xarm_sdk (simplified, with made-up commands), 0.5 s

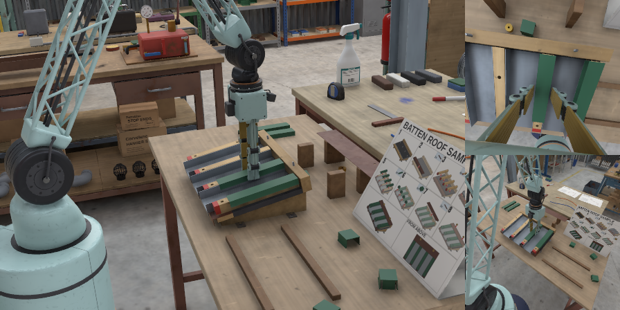R 518 -315 105, 0 1 -100, -72 -69 -1, 49. Base. Camera -902 -1069 816, 80 46 -38, 47 -88 -6
arm.set_servo_cartesian([518.0, -314.8, 104.8, -179.6, 0.1, -46.2])
arm.set_gripper_position(235)
base.move(0.0, 0.0, 0.0)

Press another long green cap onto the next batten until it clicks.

arm.set_servo_cartesian([519.4, -315.2, 130.1, -179.7, 0.1, -46.2])
arm.set_gripper_position(251)
base.move(-0.1, -0.1, 0.0)
